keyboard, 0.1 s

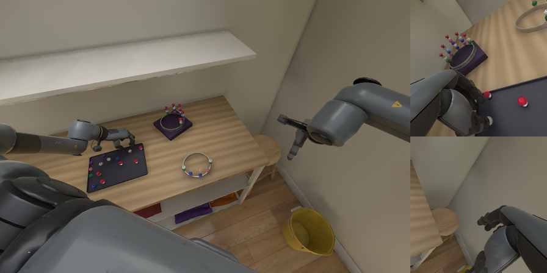R 306 427 309, 0 100 0, 61 0 79, 96, tips 17 -13 122, 29 106 123, 6 107 125, -18 107 121. L -392 656 460, -1 100 -1, -71 -1 -70, 22, tips 17 -28 124, 25 -66 125, 6 -66 125, -13 -40 66. Camera 1500, 0 78 62, 100 0 0

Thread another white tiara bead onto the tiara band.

L> a4 f5
